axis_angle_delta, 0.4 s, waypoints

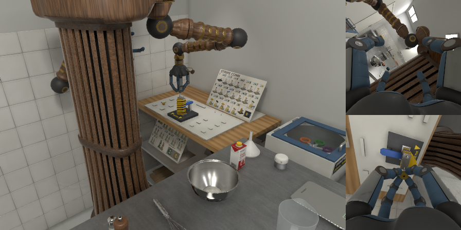R 467 -125 1070, 0 0 -100, -64 77 0, 18, tips 0 -18 179, 21 0 179, 0 20 179, -17 0 178. L 258 94 1385, -25 -92 30, 38 19 90, 138, tips 0 79 179, 78 0 179, 0 -79 179, -78 0 179. Base. Camera -1030 -999 1714, 76 48 -44, 52 -85 -2

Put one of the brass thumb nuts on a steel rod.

right position: -0.1 0.1 -0.5; rotation: 0.32 0.55 0.77 0.7; gripper: 0.3; thumb: 0.0 1.5 -0.8; index: -2.2 -0.1 -1.2; middle: 0.2 -2.2 -1.3; ring: 1.8 0.1 -1.1
left position: 0.0 -0.1 0.0; gripper: 13.8; thumb: 0.0 0.0 0.0; index: 0.0 0.0 0.0; middle: 0.0 0.0 0.0; ring: 0.0 0.0 0.0
base: 0.0 0.0 0.0
